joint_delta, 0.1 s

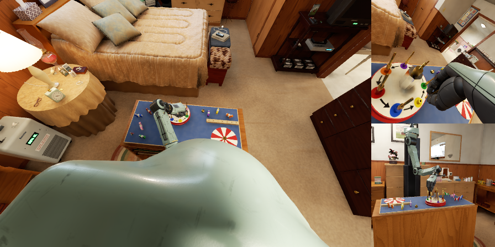R joints -43 14 90 -41 -96 68, 530 250 894, 2 -11 -99, 83 -56 8, 0, tips 20 46 148, 31 65 150, 8 66 150, -13 52 68. Torso joints 732. Base. Head 21 62. Camera 69 24 1696, 45 17 -88, 37 -93 0

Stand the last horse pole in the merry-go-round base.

R504500496512504501499t501509497i499496498m500496498r500499500 B500500500 E499500
